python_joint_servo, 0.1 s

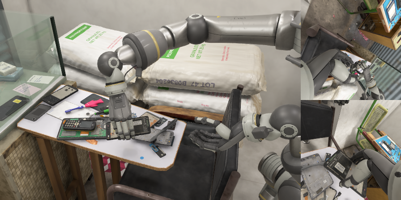R joints 114 58 -84 65 117 -77 -67, 715 -373 97, -19 -8 -98, 31 94 -13, 64, tips 13 0 105, 18 78 106, 3 77 105, -11 77 102, -22 73 92. L joints 59 -4 -44 122 13 -80 173, 625 -168 210, 54 -84 10, -19 -1 98, 34, tips 13 -16 105, 18 -62 105, 4 -63 105, -10 -63 102, -23 -65 92. Torso joints 97. Camera 958 218 644, -39 -72 -57, -88 47 0
right.servo_j([1.990, 1.017, -1.469, 1.142, 2.035, -1.349, -1.167])
right.gripper.move(0.064)
right.move_thumb(0.013, 0.000, 0.105)
right.move_index(0.018, 0.078, 0.106)
right.move_middle(0.003, 0.077, 0.105)
right.move_ring(-0.011, 0.077, 0.102)
right.move_little(-0.022, 0.073, 0.092)
left.servo_j([1.027, -0.070, -0.761, 2.136, 0.223, -1.394, 3.012])
left.gripper.move(0.034)
left.move_thumb(0.013, -0.016, 0.105)
left.move_index(0.018, -0.062, 0.105)
left.move_middle(0.004, -0.063, 0.105)
left.move_ring(-0.010, -0.063, 0.102)
left.move_little(-0.023, -0.065, 0.092)
torso.move(0.097)

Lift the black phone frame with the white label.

right.servo_j([2.047, 1.100, -1.432, 1.326, 2.006, -1.299, -0.927])
right.gripper.move(0.050)
right.move_thumb(0.013, 0.016, 0.106)
right.move_index(0.018, 0.073, 0.107)
right.move_middle(0.004, 0.069, 0.105)
right.move_ring(-0.010, 0.073, 0.102)
right.move_little(-0.023, 0.075, 0.091)
left.servo_j([1.025, -0.069, -0.761, 2.134, 0.224, -1.392, 3.012])
left.move_index(0.018, -0.063, 0.105)
left.move_middle(0.003, -0.063, 0.105)
left.move_ring(-0.010, -0.064, 0.102)
left.move_little(-0.023, -0.066, 0.092)
